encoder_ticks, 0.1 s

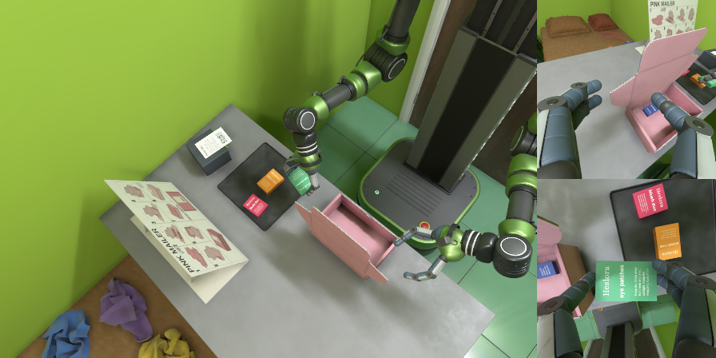R joints 7 6 96 37 -86 88, 571 -226 128, 28 -9 -96, -16 -99 5, 77, tips 0 -49 145, 12 43 146, -12 47 146. L joints 16 5 99 71 -99 31, 601 167 252, 72 -51 -47, -57 -82 0, 68, tips 0 44 145, 12 -42 147, -12 -42 147. Torso joints 758. Base. Camera 948 182 1304, -24 -37 -90, -68 72 -12
2132,2114,3145,2468,1074,3050,77,0,-49,145,12,43,146,-12,47,146,2235,2110,3173,2852,917,2396,68,0,44,145,12,-42,147,-12,-42,147,758,0,0,2048

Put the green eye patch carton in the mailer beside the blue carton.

2078,2103,3155,2492,1027,2988,62,0,-43,145,12,42,146,-12,39,146,2235,2110,3173,2852,917,2396,68,0,44,145,12,-42,147,-12,-42,147,758,0,0,2048
